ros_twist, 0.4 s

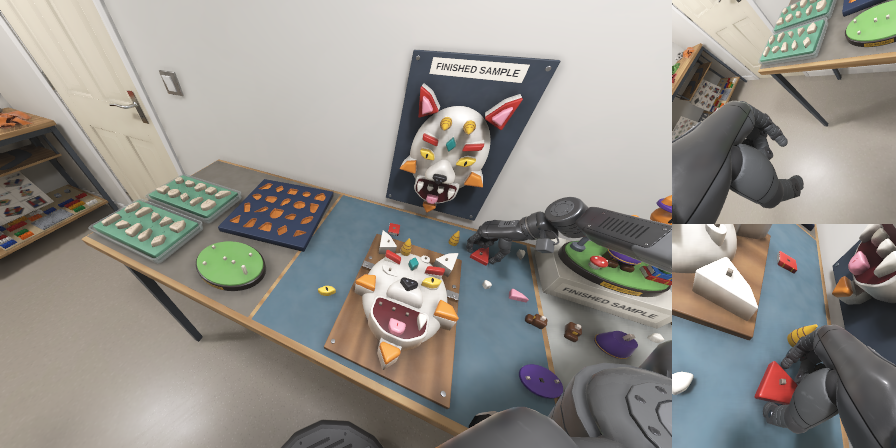R 365 -595 16, 0 0 -100, 89 46 0, 29, tips 15 16 125, 15 78 125, 6 43 74, -10 40 65, -22 39 59. L 272 418 225, 0 0 -100, -100 0 0, 24, tips 15 -20 124, 15 -74 125, 6 -44 74, -10 -40 66, -21 -39 59. Base. Camera 88 -30 549, 69 -27 -68, -35 -94 1

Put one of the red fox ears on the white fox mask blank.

right_twist: {linear: {x: 0.000, y: 0.000, z: 0.000}, angular: {x: 0.00, y: 0.00, z: 0.00}}
right_gripper: {position: 0.007}
right_thumb: {thumb_x: 0.000, thumb_y: 0.022, thumb_z: 0.000}
right_index: {index_x: 0.001, index_y: -0.020, index_z: 0.000}
right_middle: {middle_x: 0.000, middle_y: 0.000, middle_z: 0.000}
right_ring: {ring_x: 0.000, ring_y: 0.000, ring_z: 0.000}
right_little: {little_x: 0.000, little_y: 0.000, little_z: 0.000}
left_twist: {linear: {x: 0.000, y: 0.000, z: 0.000}, angular: {x: 0.00, y: 0.00, z: 0.00}}
left_gripper: {position: 0.024}
left_thumb: {thumb_x: 0.000, thumb_y: 0.000, thumb_z: 0.000}
left_index: {index_x: 0.000, index_y: 0.000, index_z: 0.000}
left_middle: {middle_x: 0.000, middle_y: 0.000, middle_z: 0.000}
left_ring: {ring_x: 0.000, ring_y: 0.000, ring_z: 0.000}
left_little: {little_x: 0.000, little_y: 0.000, little_z: 0.000}
cmd_vel: {linear: {x: 0.000, y: 0.000}, angular: {z: 0.000}}
